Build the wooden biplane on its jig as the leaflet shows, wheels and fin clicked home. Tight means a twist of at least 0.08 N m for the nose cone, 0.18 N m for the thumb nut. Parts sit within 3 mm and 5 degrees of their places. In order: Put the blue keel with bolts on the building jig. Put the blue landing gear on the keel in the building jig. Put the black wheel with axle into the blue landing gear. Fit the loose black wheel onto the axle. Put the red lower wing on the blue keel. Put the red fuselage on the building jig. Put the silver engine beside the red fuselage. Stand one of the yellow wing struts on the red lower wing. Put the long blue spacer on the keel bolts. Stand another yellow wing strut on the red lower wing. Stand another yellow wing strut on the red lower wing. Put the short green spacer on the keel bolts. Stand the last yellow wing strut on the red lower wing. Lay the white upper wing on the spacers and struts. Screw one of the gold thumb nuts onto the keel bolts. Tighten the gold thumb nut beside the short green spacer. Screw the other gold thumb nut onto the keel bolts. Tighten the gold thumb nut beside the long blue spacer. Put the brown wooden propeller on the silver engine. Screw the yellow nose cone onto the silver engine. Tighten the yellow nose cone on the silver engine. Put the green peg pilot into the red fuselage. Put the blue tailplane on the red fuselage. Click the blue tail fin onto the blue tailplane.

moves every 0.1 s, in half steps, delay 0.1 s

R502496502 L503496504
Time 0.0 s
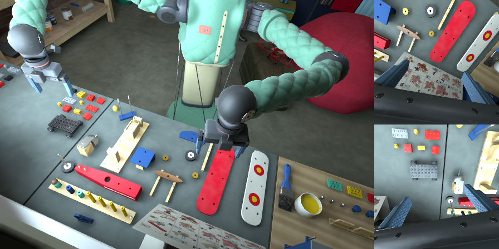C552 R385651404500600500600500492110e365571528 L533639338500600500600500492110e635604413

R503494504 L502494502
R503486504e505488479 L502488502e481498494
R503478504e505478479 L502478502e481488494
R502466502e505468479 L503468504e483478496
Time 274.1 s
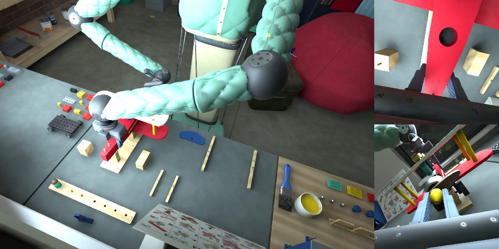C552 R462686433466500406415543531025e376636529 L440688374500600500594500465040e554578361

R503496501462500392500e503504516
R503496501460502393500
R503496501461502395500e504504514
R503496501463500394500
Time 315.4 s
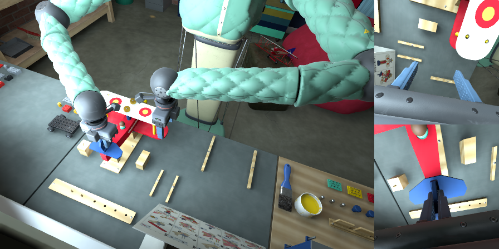C552 R436674362499600500594501466007e374609472 L491656372500600500535500594074e611565352

hold
R503502501
R503508501
R503510501
R501510502
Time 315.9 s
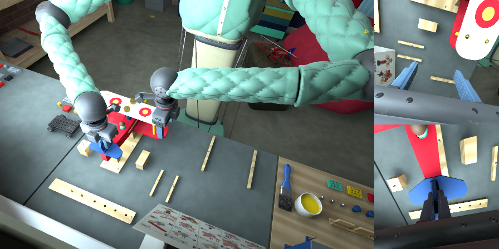C552 R436675362499600500594501466007e375609472 L491656372500600500535500594074e611564352

R503510501
hold
hold
R503506501
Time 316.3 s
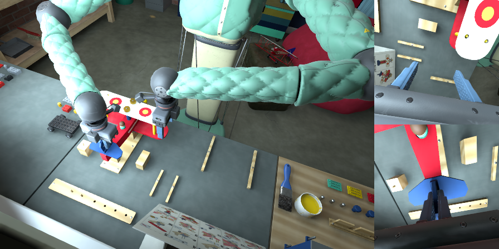C552 R436675362499600500594501466007e375609472 L492656372500600500535500594074e611565352

R503502501
R503496501
R503492501
hold
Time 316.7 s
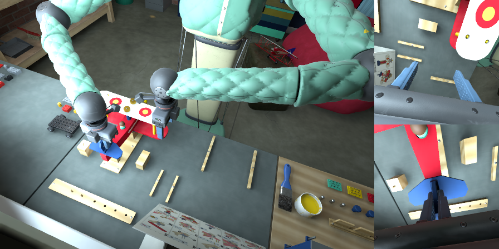C552 R436675362499600500594501466007e375609472 L491656372500600500535500594074e611565352

hold
R503494501
R503498501
hold
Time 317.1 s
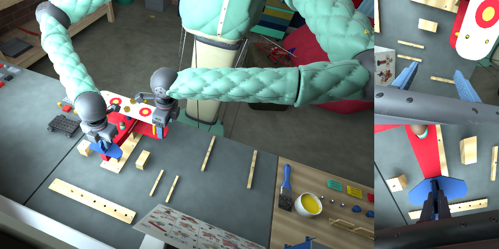C552 R436675362499600500594501466007e375609473 L491656372500600500535500594074e611564352

hold
R501498502500500500517
hold
hold
R503496503
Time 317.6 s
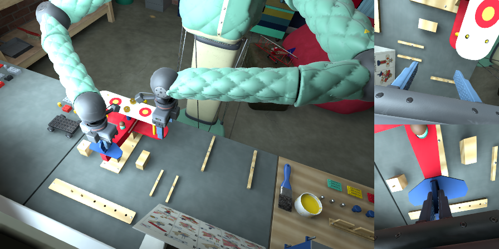C552 R436676362499600500594500466019e375609473 L491656372500600500535500594074e611565352

R503492503
R503472501
R503446501
R501422497
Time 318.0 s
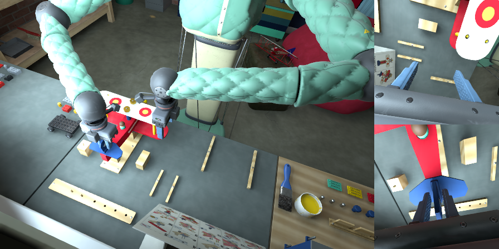C552 R436674362499600500594501466024e374609473 L491656372500600500535500594074e611565352

R500410489e498466475
R492424466
R482440444
R483454446
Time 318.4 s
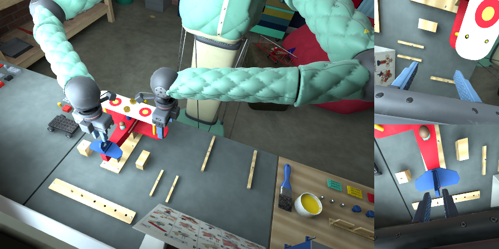C552 R435658359499600500594501466024e373602470 L492656372500600500535500594074e611565352

R487458460
R495474483
R500486496
hold
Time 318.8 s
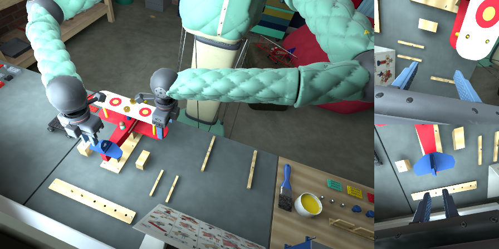C552 R432651351499600500594501466024e375599464 L491656372500600500535500594074e611565352

hold
hold
hold
hold
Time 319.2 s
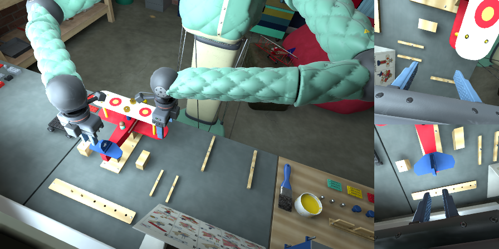C552 R432651351499600500594501466024e375599464 L491656372500600500535500594074e611564352

hold
hold
hold
hold
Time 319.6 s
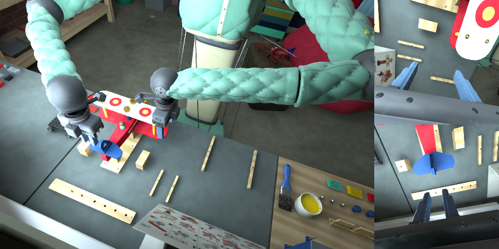C552 R432651351499600500594501466024e375599464 L491656372500600500535500594074e611565352

hold
hold
hold
hold
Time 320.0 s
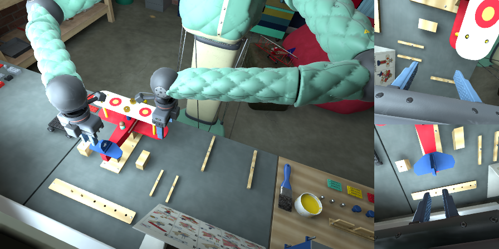C552 R432651351499600500594501466024e375599464 L491656372500600500535500594074e611565352

done
